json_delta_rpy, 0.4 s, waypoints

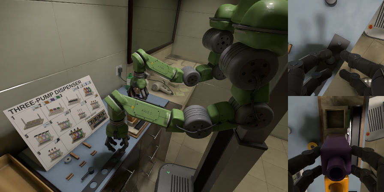R 452 -67 169, 0 -1 -100, -96 27 0, 44, tips 18 -29 146, 18 30 146, -18 30 146, -18 -29 146. L 463 231 84, 0 -1 -100, -98 -19 0, 12, tips 18 14 146, 18 -14 147, -18 -14 146, -18 14 147. Base. Camera 287 656 650, 15 -84 -52, -97 -22 8

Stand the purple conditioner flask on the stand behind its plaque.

{"right": {"position": {"x": 0.6, "y": -0.7, "z": -15.7}, "rotation": {"roll": 0.0, "pitch": -0.1, "yaw": 0.0}, "grip": 0.23, "thumb": {"thumb_x": 0.0, "thumb_y": 17.0, "thumb_z": -5.0}, "index": {"index_x": 0.0, "index_y": -26.0, "index_z": -8.0}, "middle": {"middle_x": 0.0, "middle_y": -25.0, "middle_z": -7.0}, "ring": {"ring_x": 0.0, "ring_y": 24.0, "ring_z": -7.0}}, "left": {"position": {"x": -0.3, "y": 0.1, "z": 0.1}, "thumb": {"thumb_x": 0.0, "thumb_y": -0.1, "thumb_z": 0.0}, "index": {"index_x": 0.0, "index_y": -0.5, "index_z": 0.5}, "middle": {"middle_x": 0.0, "middle_y": 0.3, "middle_z": -0.1}, "ring": {"ring_x": 0.0, "ring_y": -0.4, "ring_z": 0.1}}, "base": {"forward": -0.1, "left": 0.0, "turn_left": 0.0}}
